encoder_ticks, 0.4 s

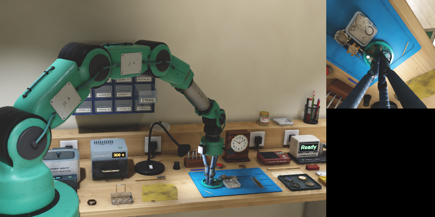R joints 6 56 28 47 0 49 -140, 948 -101 20, 0 0 -100, -73 -68 0, 6. Torso joints 282. Camera -618 -860 846, 81 52 -28, 55 -83 2
2119,2682,2363,2583,2049,2611,460,6,282

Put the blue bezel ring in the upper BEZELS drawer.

2119,2674,2363,2588,2049,2615,460,4,282
